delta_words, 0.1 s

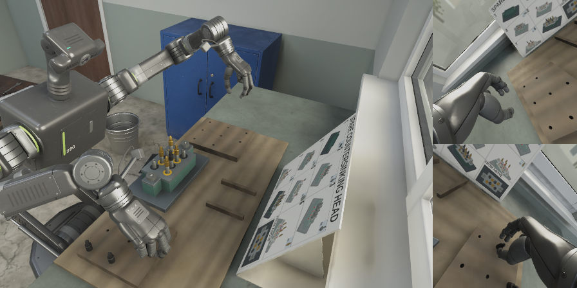R -115 577 384, 0 100 0, 89 0 -45, 22, tips 15 29 124, 24 65 126, 6 65 126, -10 40 66, -22 39 60. L 94 469 943, 0 100 0, -89 0 45, 37, tips 15 -21 124, 24 -72 125, 6 -73 125, -10 -40 66, -21 -39 60. Base. Camera 633, 3 60 80, 100 -5 0

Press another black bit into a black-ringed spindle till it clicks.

R down 6 tipaway 0 open 1t500499500i500500500m500500500r500500499l500500500 L right 0 close 1t501500500i500500501m499501500r500500499l500500499 B500500500
